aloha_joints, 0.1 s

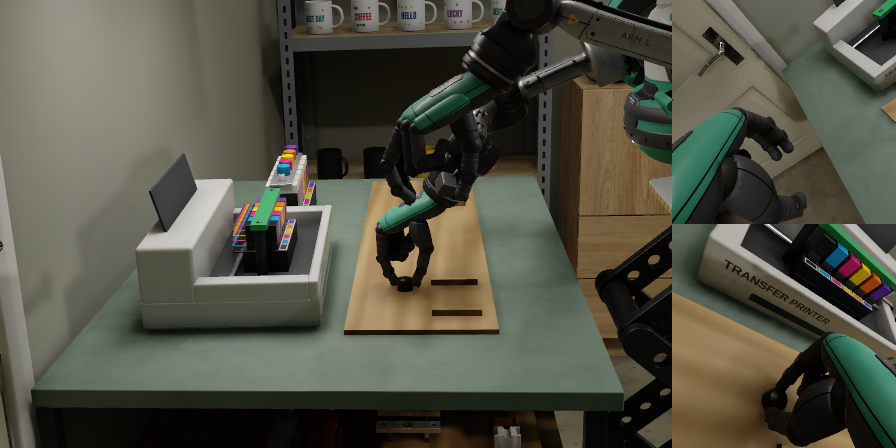R joints 77 2 -88 88 32 -95 97, 479 115 27, -1 0 -100, 98 -22 -1, 10, tips 15 28 124, 16 60 125, 6 44 72, -10 41 63, -21 39 57. L joints 106 102 -79 119 86 -72 18, 430 430 247, 0 0 -100, -100 0 0, 43, tips 15 -18 125, 24 -76 125, 6 -76 125, -10 -40 66, -21 -39 59. Torso joints 225. Base. Camera 433 1466 528, 10 -95 -29, -99 -9 -4
[1.852, 1.778, -1.377, 2.075, 1.509, -1.256, 0.318, 0.45, 0.015, -0.018, 0.125, 0.024, -0.076, 0.125, 0.006, -0.076, 0.125, -0.010, -0.040, 0.066, -0.021, -0.039, 0.059, 1.338, 0.038, -1.543, 1.544, 0.555, -1.662, 1.690, 0.10, 0.015, 0.028, 0.124, 0.016, 0.060, 0.125, 0.006, 0.044, 0.072, -0.010, 0.041, 0.063, -0.021, 0.039, 0.057, 0.225, 0.000, 0.000, 0.000]

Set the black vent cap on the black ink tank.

[1.852, 1.778, -1.377, 2.075, 1.508, -1.256, 0.318, 0.44, 0.015, -0.018, 0.125, 0.023, -0.075, 0.125, 0.006, -0.076, 0.125, -0.010, -0.040, 0.066, -0.021, -0.039, 0.059, 1.339, 0.039, -1.542, 1.545, 0.556, -1.663, 1.689, 0.00, 0.017, 0.046, 0.119, 0.018, 0.044, 0.120, 0.007, 0.044, 0.069, -0.010, 0.041, 0.060, -0.020, 0.040, 0.056, 0.225, 0.000, 0.000, 0.000]
